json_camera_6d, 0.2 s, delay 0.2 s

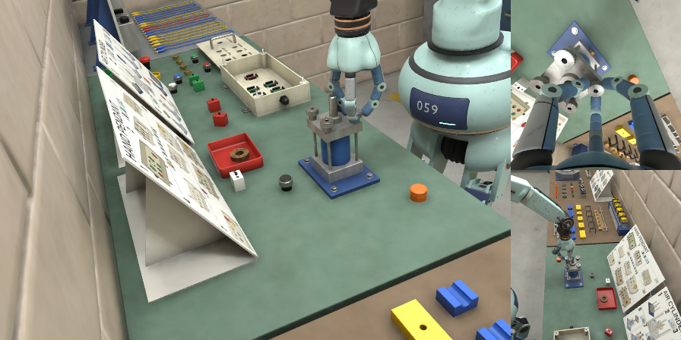R 187 -111 843, 15 82 55, 65 33 -68, 22, tips 0 -19 147, 17 9 147, -17 10 148. Base. Camera 546, -15 -82 -55
{"arm": {"position": [0.187, -0.111, 0.843], "rotation": [0.746, -0.457, 0.484, 0.648, 0.334, -0.684], "gripper": 0.022, "thumb": [0.000, -0.019, 0.147], "index": [0.017, 0.009, 0.147], "middle": [-0.017, 0.010, 0.148]}, "base": [0.000, 0.000, 0.000]}

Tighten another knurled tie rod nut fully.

{"arm": {"position": [0.187, -0.111, 0.843], "rotation": [0.969, -0.231, 0.085, 0.196, 0.516, -0.834], "gripper": 0.004, "thumb": [0.000, -0.006, 0.140], "index": [-0.001, -0.001, 0.137], "middle": [0.002, -0.002, 0.137]}, "base": [0.000, 0.000, 0.000]}
